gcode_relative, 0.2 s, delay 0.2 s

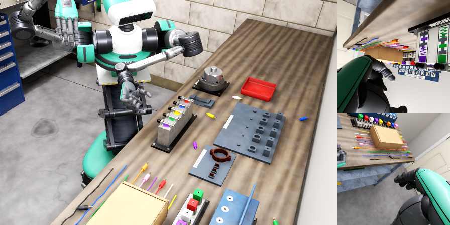R 429 -253 1239, 0 0 -100, 100 0 0, 96, tips 15 -12 123, 21 106 124, 4 106 125, -13 107 122, -28 104 102. L 615 -16 1036, 82 49 30, -53 46 71, 32, tips 15 -14 124, 15 -79 125, 7 -43 74, -10 -40 66, -21 -39 59. Base. Camera 1647 -268 1744, -78 26 -57, 27 96 7

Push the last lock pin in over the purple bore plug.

M2
